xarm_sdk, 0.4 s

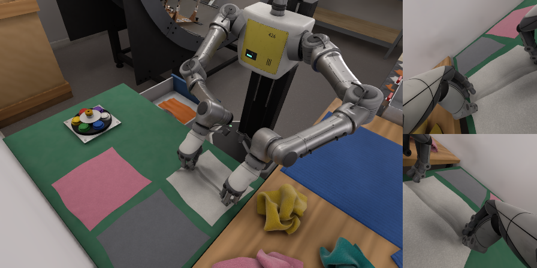R 764 127 836, 3 0 -100, 100 2 3, 0, tips 16 33 134, 25 48 134, 7 50 134, -11 47 60. L 773 322 858, 4 0 -100, -100 5 -4, 22, tips 15 -31 134, 27 -69 136, 7 -70 135, -11 -43 70. Base. Camera 1186 495 1593, -55 -43 -71, -66 75 6
right.set_servo_cartesian([764.3, 127.4, 836.4, 178.1, -0.2, 91.4])
right.set_gripper_position(0)
right.move_thumb(15.7, 33.1, 133.7)
right.move_index(25.1, 48.4, 133.7)
right.move_middle(6.9, 50.1, 134.2)
right.move_ring(-10.7, 47.1, 60.2)
left.set_servo_cartesian([773.1, 322.2, 857.6, -177.8, -0.1, -92.7])
left.set_gripper_position(181)
left.move_thumb(15.3, -31.0, 134.4)
left.move_index(26.6, -68.5, 136.3)
left.move_middle(6.7, -70.2, 135.4)
left.move_ring(-10.6, -43.0, 69.5)
base.move(0.0, 0.0, 0.0)

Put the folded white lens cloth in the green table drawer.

right.set_servo_cartesian([764.7, 127.0, 834.1, 178.1, -0.2, 91.3])
right.move_thumb(16.6, 41.1, 131.8)
right.move_index(24.6, 47.0, 133.7)
right.move_middle(6.7, 47.1, 132.9)
right.move_ring(-10.7, 47.2, 60.2)
left.set_servo_cartesian([776.0, 318.4, 858.5, -178.9, -0.1, -92.7])
left.set_gripper_position(210)
left.move_thumb(14.9, -29.4, 134.3)
left.move_index(25.7, -71.5, 136.2)
left.move_middle(6.7, -71.4, 135.3)
left.move_ring(-10.6, -43.0, 71.7)
base.move(-0.1, 0.0, 0.0)
